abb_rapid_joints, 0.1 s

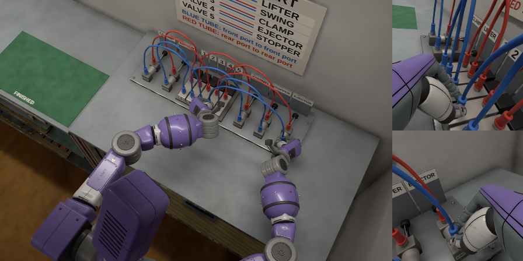R joints 117 41 -94 74 46 -43 116, 759 -207 80, 48 51 -72, 71 -71 -3, 0, tips 13 37 124, 16 59 126, 6 45 63, -10 43 56. L joints 118 8 -94 54 38 -86 155, 756 112 79, 68 -8 -73, -5 -100 6, 0, tips 14 -36 124, 17 -58 126, 6 -45 63, -10 -43 56. Torso joints 357. Base. Camera 64 -297 1482, 36 25 -90, 52 -86 -3
T_ROB_R: MoveAbsJ [117.3,40.8,-94.1,74.3,46.3,-43.1,116.2], vmax, fine, tool0;
T_ROB_R: g_MoveTo 0.0;
T_ROB_R: Set_thumb [13.3,37.2,123.6];
T_ROB_R: Set_index [16.3,58.7,126.0];
T_ROB_R: Set_middle [6.4,45.1,62.8];
T_ROB_R: Set_ring [-10.2,43.2,56.1];
T_ROB_L: MoveAbsJ [117.7,8.3,-94.2,54.3,37.7,-85.9,154.7], vmax, fine, tool0;
T_ROB_L: g_MoveTo 0.1;
T_ROB_L: Set_thumb [14.1,-36.2,124.1];
T_ROB_L: Set_index [17.0,-57.8,126.0];
T_ROB_L: Set_middle [6.4,-44.8,62.6];
T_ROB_L: Set_ring [-9.9,-43.3,56.0];
Set_torso [357.1];
Set_base [0.0,0.0,0.0];

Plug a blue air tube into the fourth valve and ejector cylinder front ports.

T_ROB_R: MoveAbsJ [117.7,40.6,-94.0,74.2,47.5,-43.9,115.1], vmax, fine, tool0;
T_ROB_R: Set_thumb [18.0,68.8,107.8];
T_ROB_R: Set_index [22.5,25.5,109.0];
T_ROB_R: Set_ring [-10.2,43.3,56.1];
T_ROB_L: MoveAbsJ [118.0,8.3,-93.7,54.1,38.3,-86.4,153.8], vmax, fine, tool0;
T_ROB_L: g_MoveTo 0.0;
T_ROB_L: Set_thumb [18.1,-70.2,108.1];
T_ROB_L: Set_index [22.0,-25.0,108.1];
T_ROB_L: Set_ring [-9.9,-43.4,56.0];
